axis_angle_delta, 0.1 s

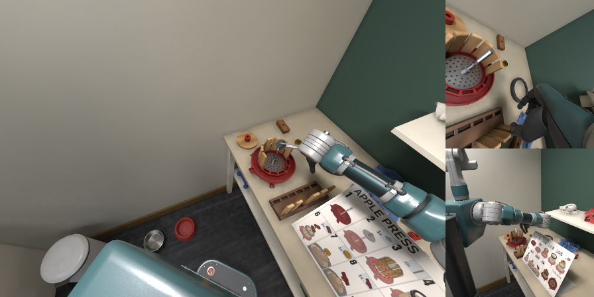R 569 -161 201, -9 -35 -93, 99 -10 -6, 18, tips 15 24 124, 15 70 125, 6 43 74, -10 40 66, -21 39 60. Base. Camera 123 25 762, 55 23 -80, 39 -92 0

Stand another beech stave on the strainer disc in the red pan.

position: -1.2 -1.0 -1.1; rotation: -0.13 0.13 0.98 9.1; gripper: 1.7; thumb: 0.0 0.0 0.0; index: 0.0 -0.1 0.0; middle: 0.0 0.0 0.0; ring: 0.0 0.0 0.0; little: 0.0 0.0 0.0
base: 0.0 0.0 0.0
